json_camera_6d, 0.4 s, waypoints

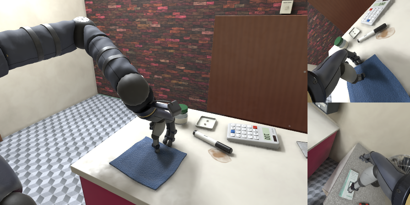R -74 106 102, 2 91 41, 86 19 -47, 96, tips 15 -12 123, 21 106 124, 4 106 125, -13 107 122, -28 104 102. L 27 125 616, -1 93 37, -61 29 -74, 36, tips 15 -21 125, 24 -73 126, 6 -72 125, -10 -40 66, -22 -39 59. Camera 376, -2 -91 -41
{"right": {"position": [-0.074, 0.106, 0.102], "rotation": [0.506, -0.364, 0.782, 0.862, 0.189, -0.470], "gripper": 0.096, "thumb": [0.015, -0.012, 0.123], "index": [0.021, 0.106, 0.124], "middle": [0.004, 0.106, 0.125], "ring": [-0.013, 0.107, 0.122], "little": [-0.028, 0.104, 0.102]}, "left": {"position": [0.027, 0.125, 0.616], "rotation": [0.793, 0.236, -0.561, -0.609, 0.290, -0.739], "gripper": 0.036, "thumb": [0.015, -0.021, 0.125], "index": [0.024, -0.073, 0.126], "middle": [0.006, -0.072, 0.125], "ring": [-0.010, -0.040, 0.066], "little": [-0.022, -0.039, 0.059]}}

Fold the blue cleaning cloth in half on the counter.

{"right": {"position": [-0.075, 0.106, 0.102], "rotation": [0.506, -0.365, 0.782, 0.862, 0.190, -0.470], "gripper": 0.096, "thumb": [0.015, -0.012, 0.123], "index": [0.021, 0.106, 0.124], "middle": [0.004, 0.106, 0.125], "ring": [-0.013, 0.107, 0.122], "little": [-0.028, 0.104, 0.102]}, "left": {"position": [0.027, 0.127, 0.617], "rotation": [0.793, 0.235, -0.562, -0.609, 0.289, -0.739], "gripper": 0.030, "thumb": [0.015, -0.026, 0.125], "index": [0.024, -0.067, 0.126], "middle": [0.006, -0.068, 0.126], "ring": [-0.010, -0.041, 0.066], "little": [-0.022, -0.039, 0.060]}}
